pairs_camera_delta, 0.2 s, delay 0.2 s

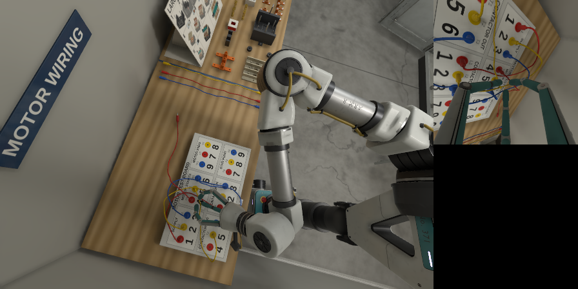R -56 204 676, -63 -2 78, -69 -44 -57, 19, tips 0 -16 200, 14 8 199, -14 8 200. Base. Camera 847, 12 -24 -96

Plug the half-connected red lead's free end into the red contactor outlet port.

position x=-13 y=-86 z=-13 rotation rx=+0.1 ry=+11.7 rz=-27.3 grip=+1 thumb thumb_x=+0 thumb_y=+0 thumb_z=+0 index index_x=+1 index_y=+0 index_z=+0 middle middle_x=-1 middle_y=+1 middle_z=+0 | base forward=+0 left=+0 turn_left=+0.0
